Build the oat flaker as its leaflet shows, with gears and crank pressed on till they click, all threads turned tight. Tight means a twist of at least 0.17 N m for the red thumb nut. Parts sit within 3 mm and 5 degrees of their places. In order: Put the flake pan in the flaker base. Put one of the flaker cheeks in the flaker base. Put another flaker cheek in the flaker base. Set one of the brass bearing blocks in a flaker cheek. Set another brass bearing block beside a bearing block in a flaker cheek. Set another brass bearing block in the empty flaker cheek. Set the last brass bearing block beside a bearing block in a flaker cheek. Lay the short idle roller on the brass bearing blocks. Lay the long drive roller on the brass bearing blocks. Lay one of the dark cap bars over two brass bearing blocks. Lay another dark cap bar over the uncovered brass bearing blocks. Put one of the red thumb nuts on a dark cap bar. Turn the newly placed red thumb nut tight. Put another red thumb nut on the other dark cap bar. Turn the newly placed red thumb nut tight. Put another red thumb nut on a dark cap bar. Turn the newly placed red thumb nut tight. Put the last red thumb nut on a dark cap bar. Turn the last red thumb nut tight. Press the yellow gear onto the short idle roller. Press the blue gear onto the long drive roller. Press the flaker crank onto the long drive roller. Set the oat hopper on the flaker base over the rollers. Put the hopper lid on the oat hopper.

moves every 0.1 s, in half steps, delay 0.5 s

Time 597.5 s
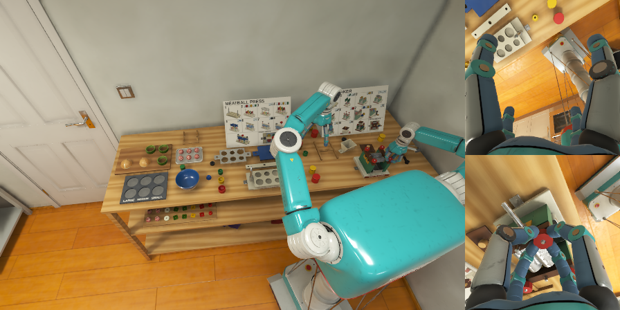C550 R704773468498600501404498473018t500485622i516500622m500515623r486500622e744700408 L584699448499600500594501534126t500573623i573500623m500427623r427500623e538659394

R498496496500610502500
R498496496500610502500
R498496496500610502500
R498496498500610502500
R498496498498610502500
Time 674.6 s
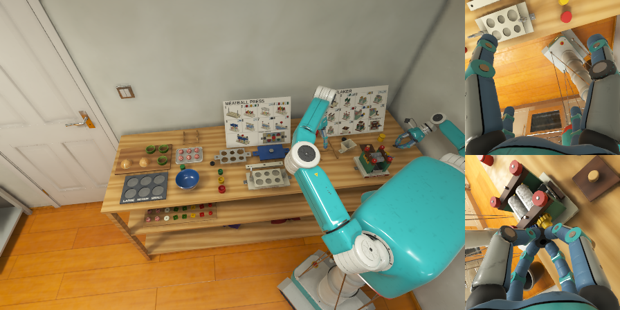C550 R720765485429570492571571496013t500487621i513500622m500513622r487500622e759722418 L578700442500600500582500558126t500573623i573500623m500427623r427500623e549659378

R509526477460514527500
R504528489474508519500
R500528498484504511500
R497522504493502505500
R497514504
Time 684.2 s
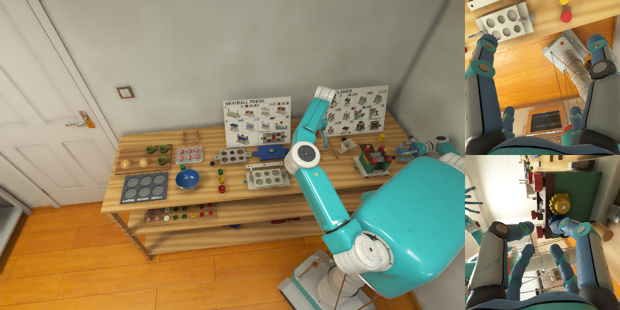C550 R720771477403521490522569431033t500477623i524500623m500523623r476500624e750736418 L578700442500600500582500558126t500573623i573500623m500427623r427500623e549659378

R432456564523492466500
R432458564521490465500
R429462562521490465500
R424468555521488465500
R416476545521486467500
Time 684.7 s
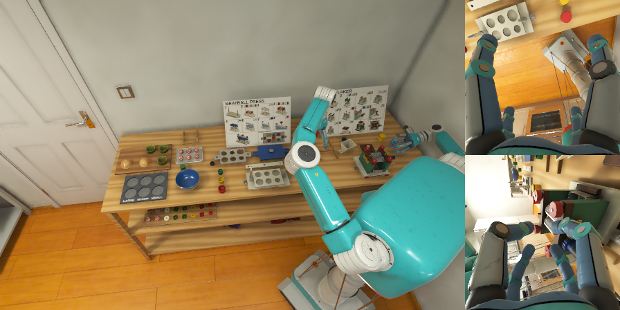C550 R711763487408538490536571440033t500477623i524500623m500523623r476500624e752733420 L578700442500600500582500558126t500573623i573500623m500427623r427500623e549659378

R409482537519486467500
R406490531517486465500
R403496526517484465500
R403504518517482467500
R404512510515482466500
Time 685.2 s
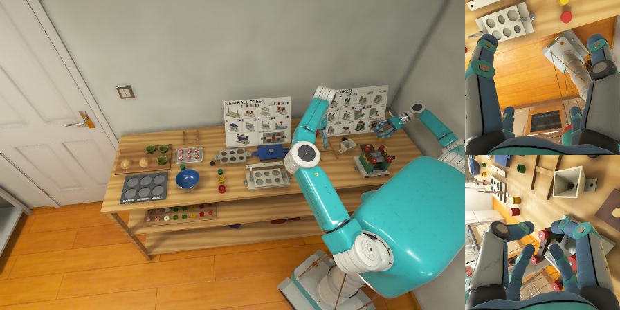C550 R691755503426567492564565459033t500477623i524500623m500523623r476500624e748723435 L578700442500600500582500558126t500573623i573500623m500427623r427500623e549659378

R409524499513482466500
R413536487511482465500
R414544481511482465500
R415546477511480465500
R421544476508482467500
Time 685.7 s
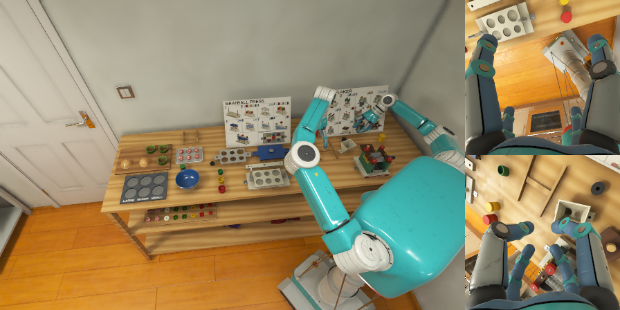C550 R666755511453588495587545480033t500477623i524500623m500523623r476500624e732717452 L578700442500600500582500558126t500573623i573500623m500427623r427500623e549659378

R433538479506484471500
R452528485504488480500
R469516490502492488500
R487506493501496494500
hold
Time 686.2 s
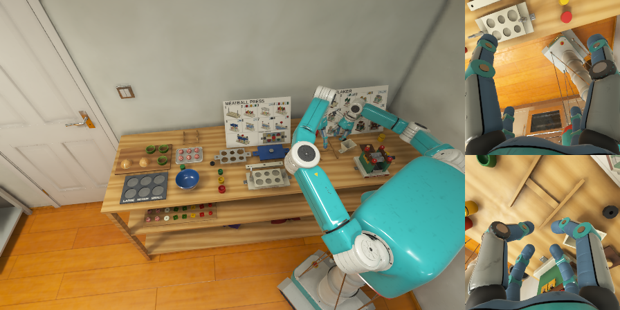C550 R642767508486599498599514500033t500477623i524500623m500523623r476500624e708719461 L578700442500600500582500558126t500573623i573500623m500427623r427500623e549659378

hold
hold
hold
B500500499
B503500490
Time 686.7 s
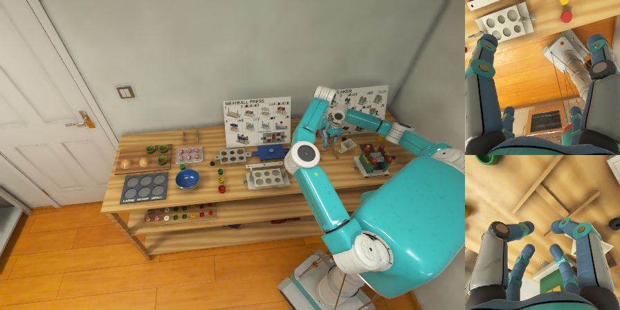C550 R633773505500600500600500508033t500477623i524500623m500523623r476500624e692720463 L578700442500600500582500558126t500573623i573500623m500427623r427500623e549659378

B509500473
R502500500 L502498500 B515499455
R504502503 L503500505 B518498444
R504500502 B519496441
B519494449
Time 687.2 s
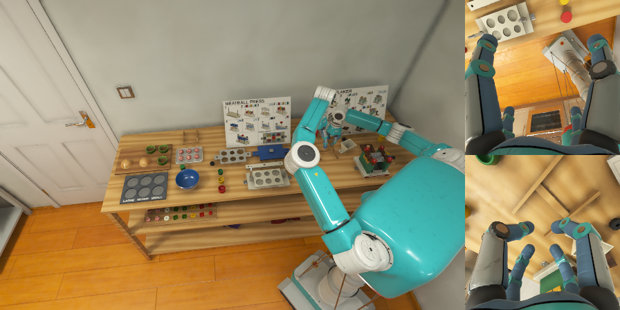C550 R633773505500600500600500508033t500477623i524500623m500523623r476500624e692720463 L578700443500600500582500558126t500573623i573500623m500427623r427500623e549659378

B516491467
R496498500 B511489487
R494498498 L496496498 B505488502
L497494492
hold
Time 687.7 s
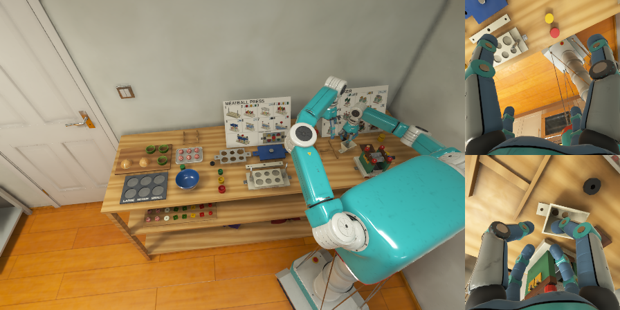C550 R661773509500600500599500487033t500477623i524500623m500523623r476500624e708720457 L595700460500600500592500539126t500573623i573500623m500427623r427500623e552660400

hold
hold
hold
hold
hold
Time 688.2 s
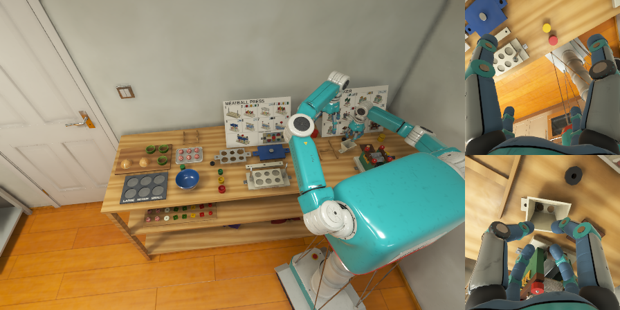C550 R666773512500600500598500482033t500477623i524500623m500523623r476500624e713720456 L597700466500600500594500535126t500573623i573500623m500427623r427500623e552659412

hold
hold
R500492498500496500500t500496500i504500500m500504500r497500500 B500500500
R502488498500488500500t500487500i512500500m500513500r488500500
R502488502500472500500t500480500i520500500m500521500r480500500
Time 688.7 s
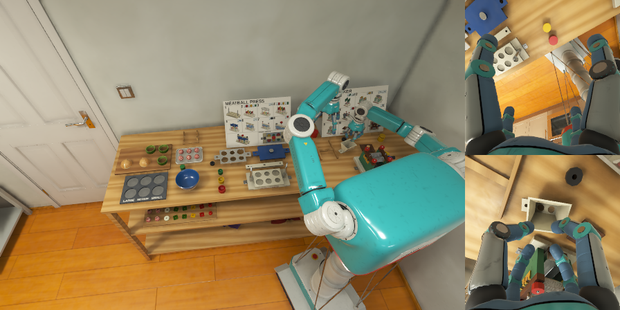C550 R666773512500600500598500482033t500477623i524500623m500523623r476500624e712720456 L597700466500600500594500535126t500573623i573500623m500427623r427500623e552659411

R502492498500458500500t500476500i525500500m500525500r475500500
R504498496500444500500t500482500
R504510498500438500500
R502520500498448500500r495500499
R502524500498462500500 L502498500
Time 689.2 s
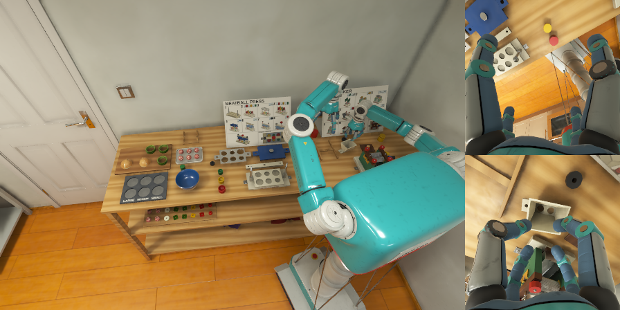C550 R666772513500600500599500489047t500470623i529500624m500529623r471500624e712719457 L596700467500600500594500535126t500573623i573500623m500427623r427500623e552659412

R502520498500478500500
R502516496
R500508498
R500502498500500500500
hold
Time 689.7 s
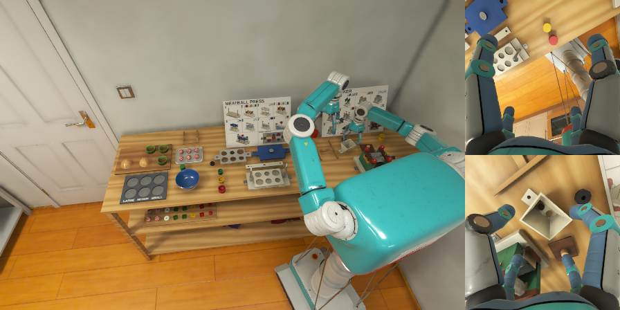C550 R666775513500600500593500537089t500448623i551500624m500551623r449500623e713719457 L597700466500600500594500535126t500573623i573500623m500427623r427500623e552659411

R502496498
hold
hold
hold
R502496500
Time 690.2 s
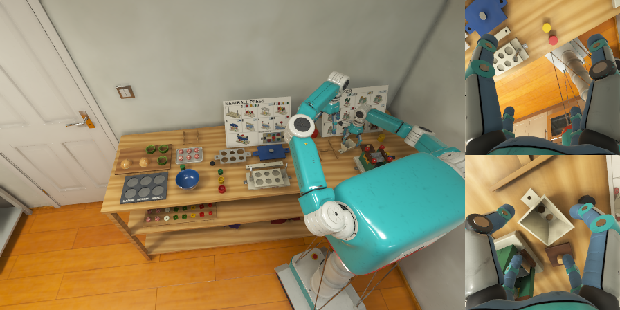C550 R666779512500600500590500543090t500448623i551500623m500551623r448500623e712720456 L597700466500600500594500535126t500573623i573500623m500427623r427500623e552659411

hold
R500496498 L500496496
hold
L500498498
R500502500
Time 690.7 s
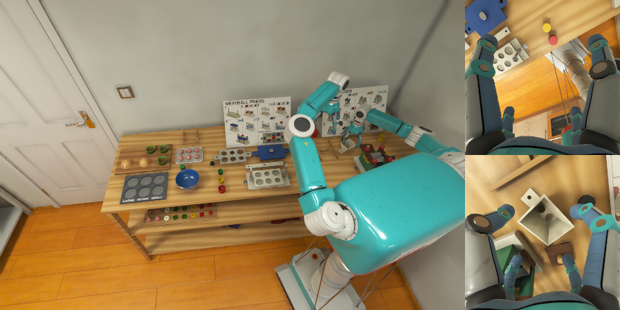C550 R667778512500600500590500543090t500448623i551500623m500551623r448500623e712720456 L597700466500600500594500535126t500573623i573500623m500427623r427500623e552659411

R502510502
R502522504
R502534504
R502540502
R502536500
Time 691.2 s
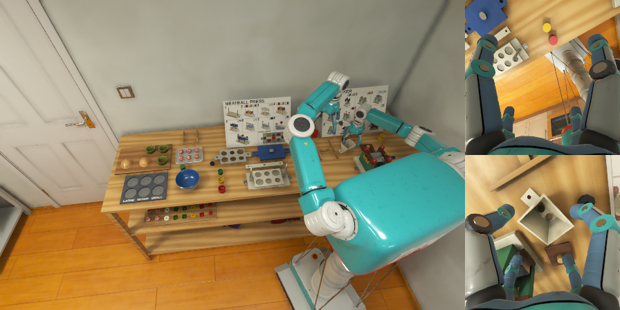C550 R667778513500600500590500543090t500448623i551500623m500551623r448500623e712720456 L597700466500600500594500535126t500573623i573500623m500427623r427500623e552659411

R502526500
R502514498
R502506498
hold
hold
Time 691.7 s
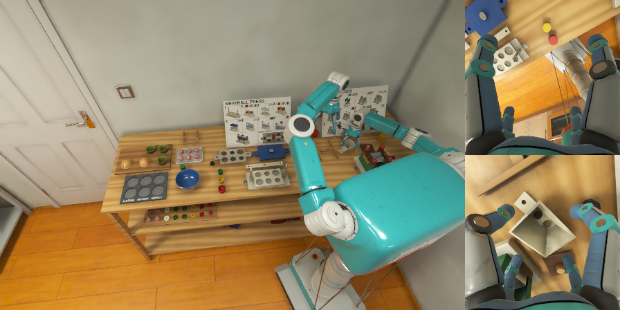C550 R667787514500600500590500543090t500448623i551500623m500551623r448500623e709722455 L597700466500600500594500535126t500573623i573500623m500427623r427500623e552659411

hold
Rt500506500i496500500m500495500r505500500
hold
Ri496500500m500495500r505500500
Ri496500500m500495500r505500500
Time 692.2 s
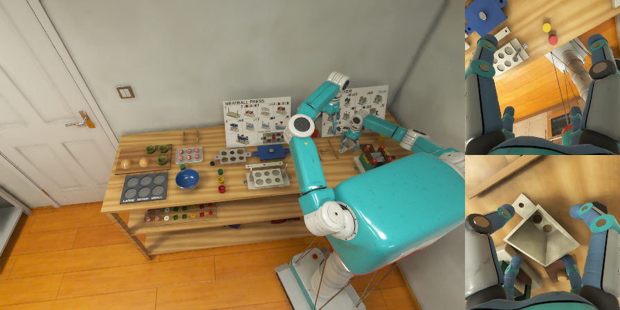C550 R667791514500600500590500543090t500448623i551500623m500551623r448500623e708724455 L597700466500600500594500535126t500573623i573500623m500427623r427500623e552659411

Rt500501500i496500500m500495500r505500500
Rt500502500i495500500m500495500r505500500
Rt500504500i495500500m500495500r505500500
Rt500505500i495500500m500495500r505500500
Rt500505500i495500500m500495500r505500500
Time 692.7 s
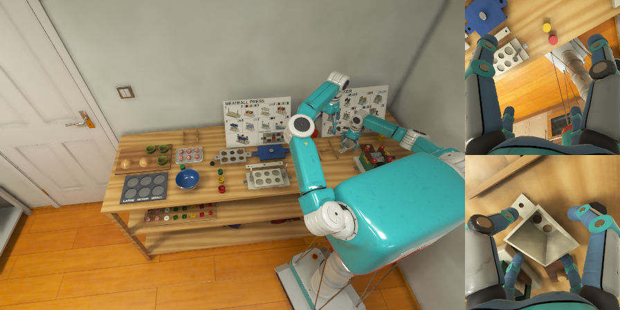C550 R667790514500600500590500543080t500454623i548500623m500547623r453500623e708724455 L597700466500600500594500535126t500573623i573500623m500427623r427500623e552659411

Rt500500499i495500500m500499500r505500500
Ri495500500r505500500
Rt500499500i495500500r505500500
Ri494500500r505500500
Ri494500500r505500500
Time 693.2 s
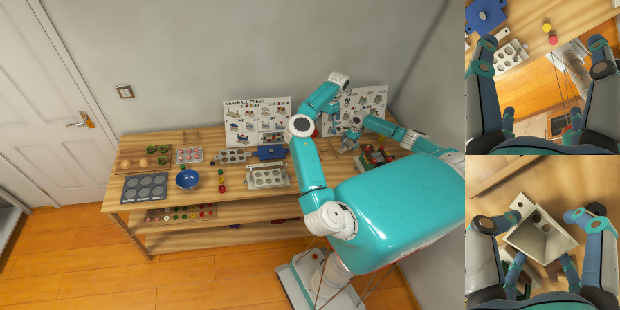C550 R667790514500600500590500543070t500457623i542500623m500541623r460500623e708724455 L597700466500600500594500535126t500573623i573500623m500427623r427500623e552659411

Ri494500500r499500500
Rt500504499i495500498m500495499r505500498
Rt500509499i488500497m500488498r512500497
Rt500513498i483500494m500482496r519500495
Ri482500494m500482496r518500495
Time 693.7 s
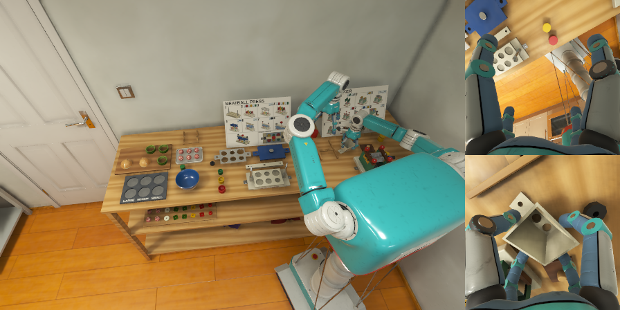C550 R667790514500600500590500543071t500456623i535500624m500541623r465500623e708724455 L597700466500600500594500535126t500573623i573500623m500427623r427500623e552659411

hold
hold
R500488498
R500476498
R504456494500502500500
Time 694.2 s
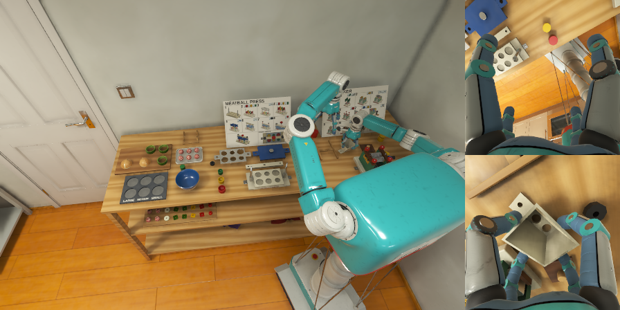C550 R667790514500600500590500543067t500459623i533500623m500539623r466500623e708724455 L597700466500600500594500535126t500573623i573500623m500427623r427500623e552659411

R509438487500506500500e534476504
R516422477500510500500
R522412470500512500500
R525408462500514500500
R527408458500516500500
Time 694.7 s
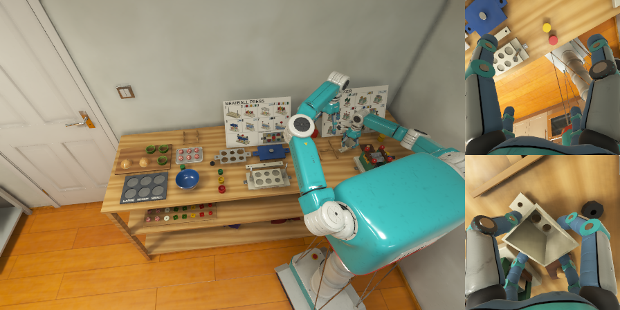C550 R667787514500600500591500543067t500459623i532500623m500538623r466500623e708724455 L597700466500600500594500535126t500573623i573500623m500427623r427500623e552659411

R533420452498516500500
R538434445498516500500
R548456435500516500500e568478469
R553474424500516500500
R555490422500514500500
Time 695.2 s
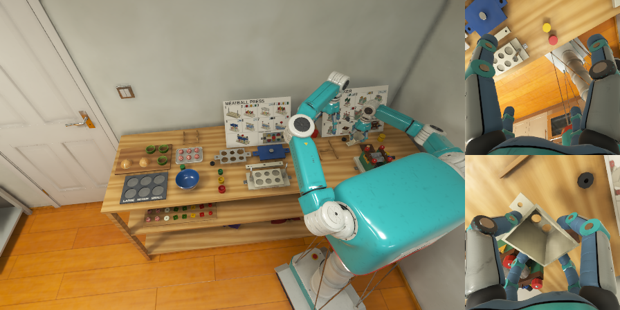C550 R672765506500600500594500533067t500459623i532500623m500538623r466500623e721717454 L597700466500600500594500535126t500573623i573500623m500427623r427500623e552659411

R551502426498512500500
R540510441498510500500
R527516458500508500500
R514516477
R505514492
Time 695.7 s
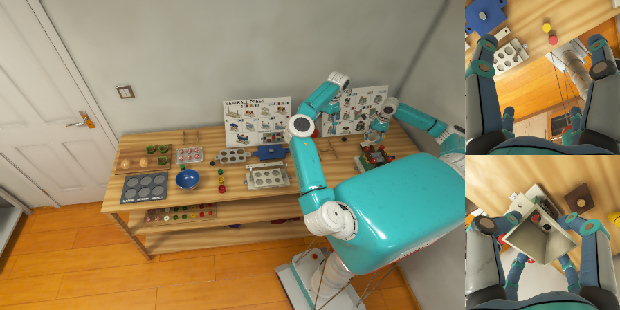C550 R684753489500600500598500518067t500459623i532500623m500538623r466500623e739711446 L597700466500600500594500535126t500573623i573500623m500427623r427500623e552660411

R502508498
hold
hold
Ri484500495m501483496
hold
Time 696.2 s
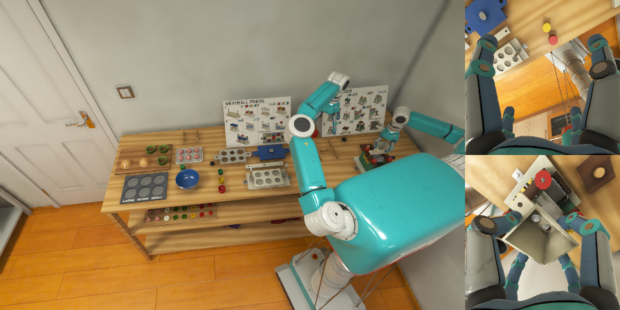C550 R692757477500600500599500511067t500459623i532500623m500538623r466500623e751709436 L597700466500600500594500535126t500573623i573500623m500427623r427500623e552659411

R500500500
R502502500
R502504498
R502508498498502500500
R502510498m501483496
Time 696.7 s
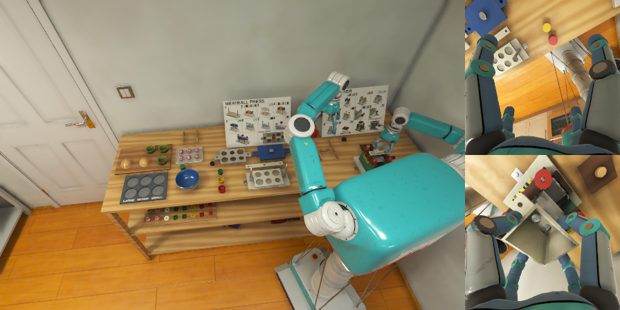C550 R692758477500600499599500511067t500459623i532500623m500538623r466500623e751709435 L597700466500600500594500535126t500573623i573500623m500427623r427500623e552659411

R502510498m501483496
R500510498m501483496
R500510498m501483496
R502508498m501483496
R502506498m502483496
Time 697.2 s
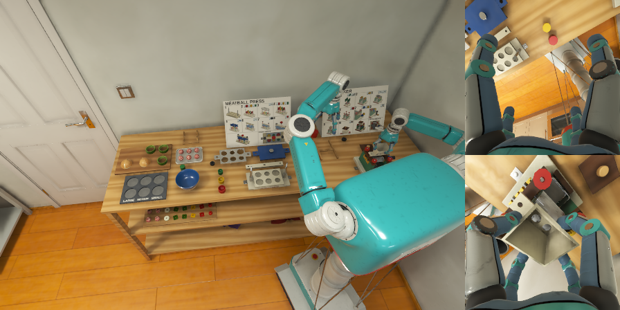C550 R693760477500600498599500510067t500459623i532500623m500538623r466500623e751710435 L597700466500600500594500535126t500573623i573500623m500427623r427500623e552659411

Rm502483496
Rm502483496
Rm502483496
Rm502483496
Rt500509499i488500497m501487498r513500497
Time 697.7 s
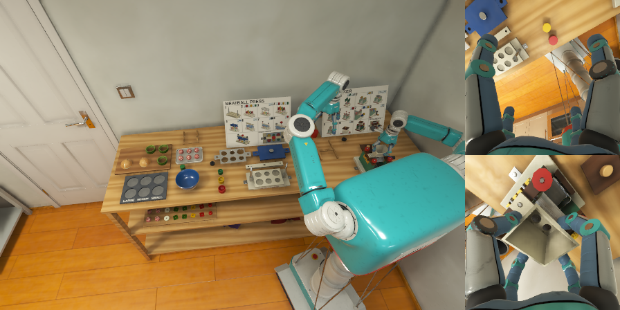C550 R693763477500600499599500510066t500459623i532500623m500538623r466500623e751712435 L597700466500600500594500535126t500573623i573500623m500427623r427500623e552659411

Rt500503499i496500499m500496499r505500499
Rt500499500i501500500m500501500r499500500
Rt500498500i502500500m500502500r498500500
Rt500497500i503500500m500503500r497500500
Rt500496500i504500500m500504500r496500500
Rt500489500i517500500m500512500r484500500
Rt500492500m500510500
Rt500496500r488500500
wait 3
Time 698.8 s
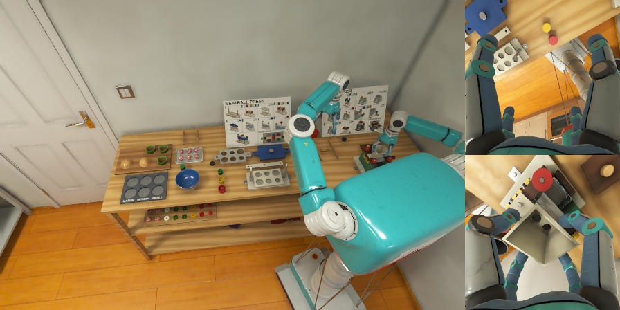C550 R693764477500600498599500510075t500454623i537500623m500543623r462500623e751712435 L597700466500600500594500535126t500573623i573500623m500427623r427500623e552659411

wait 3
R500494498
R500486498
R500472500
R502462500
R502462498
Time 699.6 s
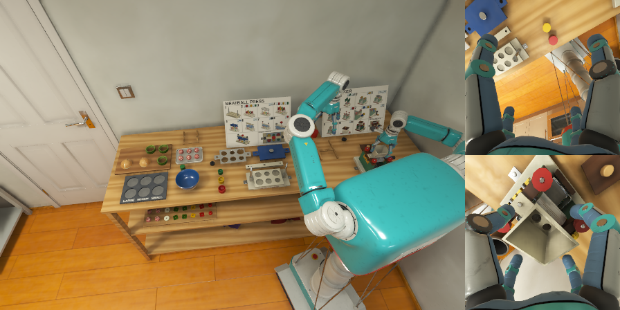C550 R693764477500600498599500510090t500448623i552500623m500551623r449500623e751712435 L597700466500600500594500535126t500573623i573500623m500427623r427500623e552659411

R500470498
R500482498
hold
hold
hold
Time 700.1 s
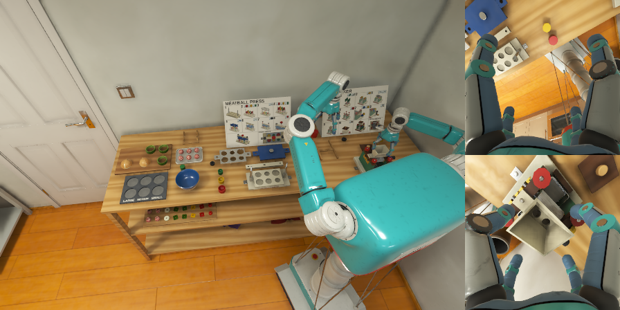C550 R693758477500600499599500510090t500448623i552500623m500551623r449500623e751710435 L597700466500600500594500535126t500573623i573500623m500427623r427500623e552659411

hold
hold
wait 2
R500494504t500510500i492500500m500491500r508500500
R503488514t500513500i488500500m500487500r512500500
R508484532t500512500i488500500
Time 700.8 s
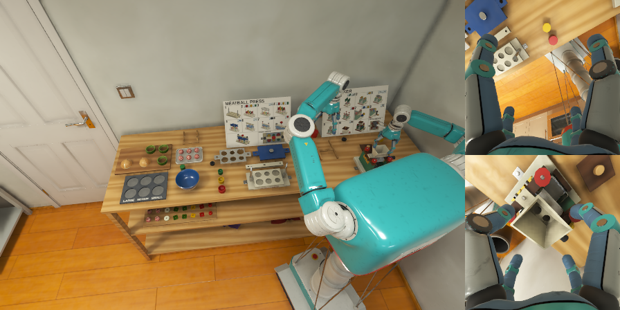C550 R693755477500600498599500510090t500448623i552500623m500551623r449500623e751708436 L597700466500600500594500535126t500573623i573500623m500427623r427500623e552659411

R514484551500502500500t500511500i488500500m500488500r512500500
R517490573500504500500t500511500i488500500m500488500r512500500
R520496589502506500500t500512500i488500500m500488500r512500500
R523498597t500508500i488500500m500488500r512500500
R521500595502504500500t500506500i495500500m500495500r506500500
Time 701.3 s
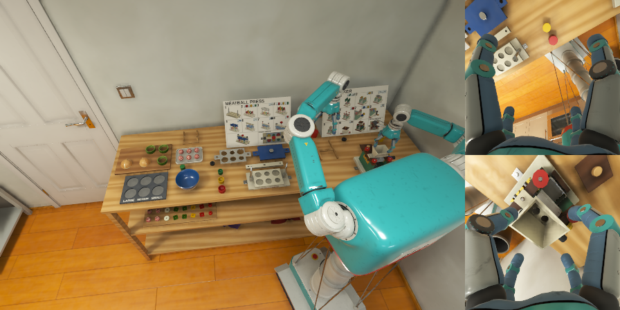C550 R693754478500600498599500511077t500456623i547500623m500546623r454500623e751708436 L597700466500600500594500535126t500573623i573500623m500427623r427500623e552659411

R516510581500506500500t500504500i495500500m500495500r506500500
R512526563t500510496i487500495m500488495r513500495
R507550538502504500500t500501500i497500500m500498500r502500500
R501570514502506500500
R498584496
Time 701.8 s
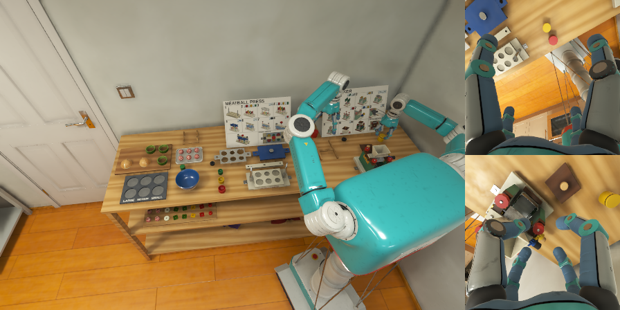C550 R698752500500600499600500507044t500472623i530500623m500529623r470500623e743708444 L597700466500600500594500535126t500573623i573500623m500427623r427500623e552659411

R495588488502504500500
R495580486r499500500
R497562490502502500500
R500540494
R500522496
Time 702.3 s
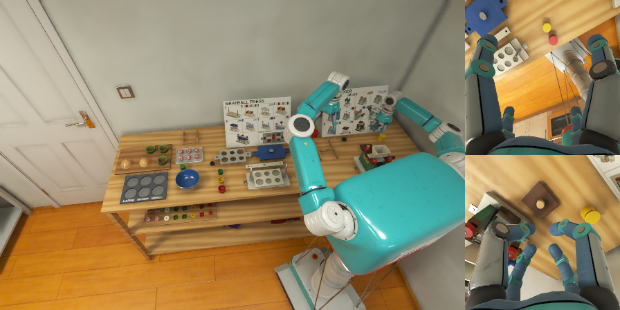C550 R700763515500600499600500502031t500477622i522500622m500522622r478500622e733712450 L597700466500600500594500535126t500573623i573500623m500427623r427500623e552659411

R500508496
hold
hold
hold
hold
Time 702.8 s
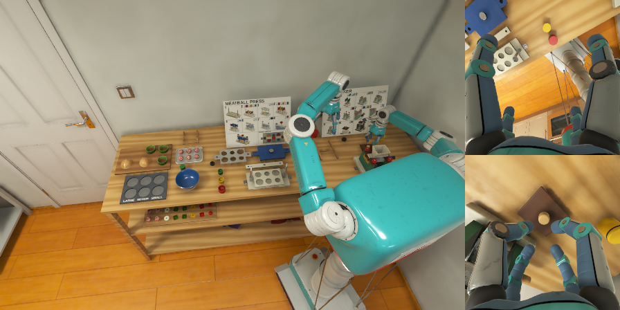C550 R699783513500600500600500500035t500476623i524500623m500524623r476500623e731721448 L597700466500600500594500535126t500573623i573500623m500427623r427500623e552659411

R502508500
R502520502
R500530504
R500536504
R502536500
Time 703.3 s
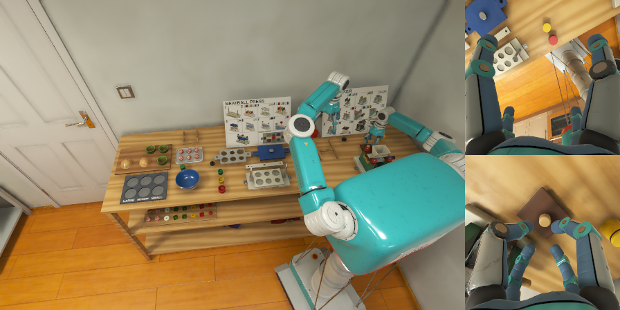C550 R699784512500600500600500500035t500476623i524500623m500524623r476500623e730721447 L597700466500600500594500535126t500573623i573500623m500427623r427500623e552659411

R502530498
R502520498e492502503
R500510498
R500502500
hold
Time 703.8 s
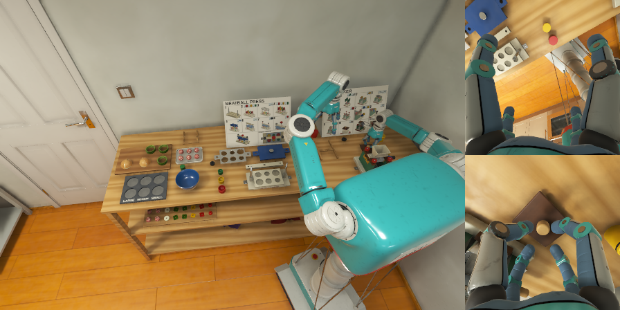C550 R699791514500600500600500500035t500476623i524500623m500524623r476500623e727724448 L597700466500600500594500535126t500573623i573500623m500427623r427500623e552659411

hold
hold
Rt500505500i495500500m500495500r505500500
hold
Rt500505500i495500500r505500500
